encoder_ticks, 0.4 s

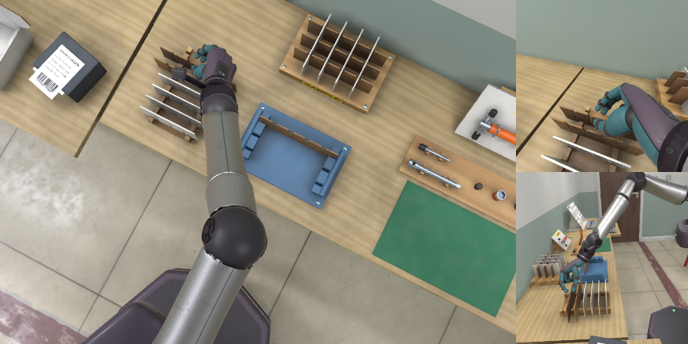R joints -23 70 29 70 -28 0 40, 553 523 90, -22 53 -82, 92 38 0, 14, tips 15 32 125, 24 61 126, 7 61 125, -9 41 66, -21 39 60. Torso joints 746. Camera 383 78 1389, 8 12 -99, 77 -64 -1
1787,2844,2378,2841,1729,2052,2506,14,15,32,125,24,61,126,7,61,125,-9,41,66,-21,39,60,746

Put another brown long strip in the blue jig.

1778,2866,2366,2832,1732,2034,2505,14,15,32,125,24,61,126,7,61,125,-9,41,65,-21,39,60,746
